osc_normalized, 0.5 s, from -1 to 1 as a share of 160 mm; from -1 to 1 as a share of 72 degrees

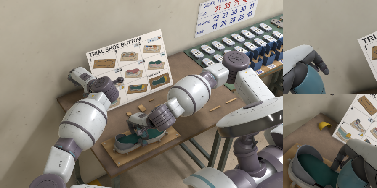R 612 125 42, 3 5 -100, 100 -2 3, 26, tips 25 26 134, 25 89 136, 8 55 79. L 873 264 212, 52 3 -85, -81 -28 -51, 49, tips 21 -11 153, 21 -106 155, 8 -54 93. Base. Camera -260 717 1249, 61 -42 -67, -55 -84 3

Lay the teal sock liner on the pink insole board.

[0.000, -0.001, -0.003, 0.000, 0.000, 0.000, 0.52, 0.002, -0.032, 0.007, -0.006, 0.053, 0.013, 0.000, 0.000, 0.000, 0.000, 0.000, 0.000, 0.000, 0.000, 0.000, 0.19, 0.000, 0.000, 0.000, 0.000, 0.000, 0.000, 0.000, 0.000, 0.000, 0.000, 0.000, 0.000]
